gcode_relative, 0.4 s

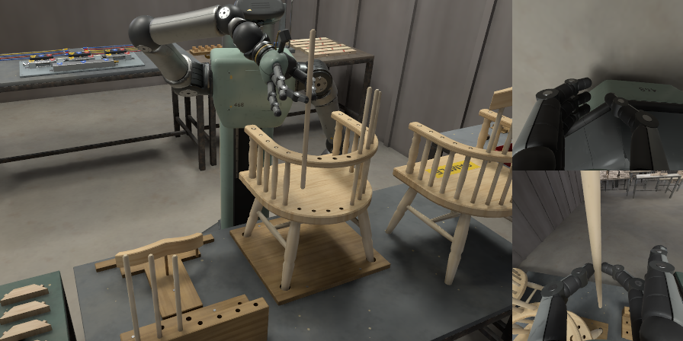R 718 45 1230, 78 49 -38, 53 -85 0, 7, tips 0 -13 144, 23 84 143, 0 11 146, -23 81 144. L -140 295 212, 0 -2 -100, 100 1 0, 20, tips 0 20 145, 23 -18 146, 0 -18 146, -23 -18 146. Base. Camera 1656 -192 1566, -87 12 -48, 12 99 3

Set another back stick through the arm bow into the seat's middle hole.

T1 G91 G1 X-29.7 Y72.0 Z42.8 A-0.2 B0.1 C5.7 S0.0
T2 G91 G1 X0.0 Y0.0 Z0.0 A0.0 B0.0 C0.0 S20.3
